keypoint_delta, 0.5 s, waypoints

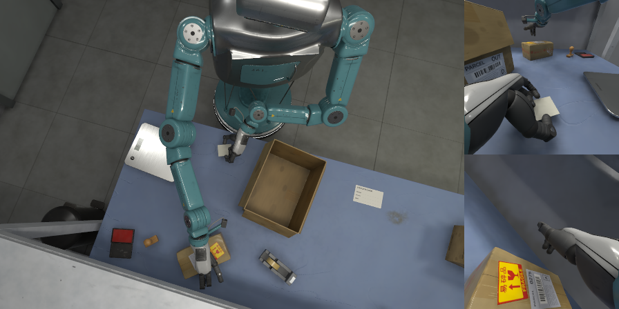R -95 1028 -186, 2 91 -42, 4 -42 -91, 0, tips 64 96 80, 23 81 105, 4 84 111. L -42 1107 261, -66 74 -6, -9 0 100, 26, tips 17 -18 106, 16 -76 108, 6 -44 71. Camera 1128, -1 98 21, 100 1 0

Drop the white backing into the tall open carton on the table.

R489523498500501501500501501t500500500i500500500m500500500 L500393501499499493500499502t500499500i500502500m500500500
